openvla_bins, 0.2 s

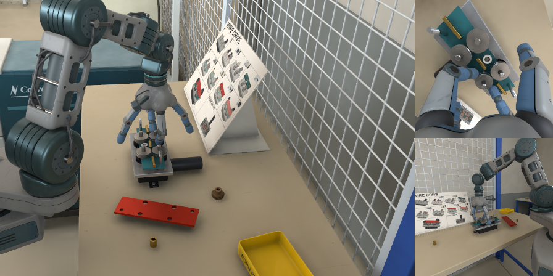R -142 -12 1271, -6 84 54, -34 -53 78, 38, tips 0 -29 157, 98 0 156, 0 29 157, -98 0 156. Base. Camera 773, 6 -84 -54

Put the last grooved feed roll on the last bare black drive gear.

129 119 122 128 128 128 56 128 131 129 149 128 113 128 125 129 106 128 113 128 128 128
